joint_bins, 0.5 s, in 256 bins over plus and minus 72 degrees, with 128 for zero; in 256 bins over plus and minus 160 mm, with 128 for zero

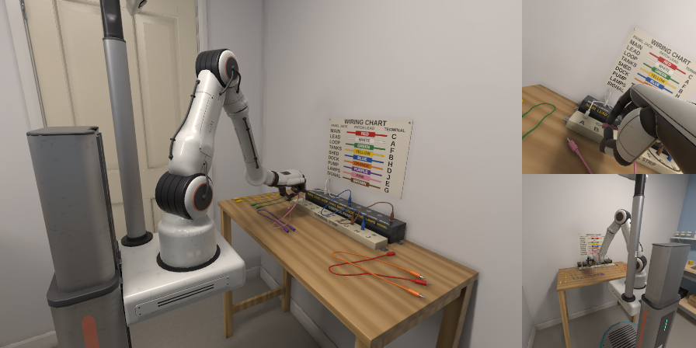R joints -31 18 135 48 -54 8, 621 246 93, 52 15 -84, 85 -4 52, 0, tips 24 52 154, 26 78 157, 10 64 89, -14 61 80, -31 60 72. Torso joints 556. Base. Camera -81 -642 472, 48 84 -24, 87 -50 1

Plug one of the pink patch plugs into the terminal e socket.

152 124 130 66 130 112 1 128 128 128 128 128 128 128 128 128 128 128 128 128 128 128 128 128 128 128
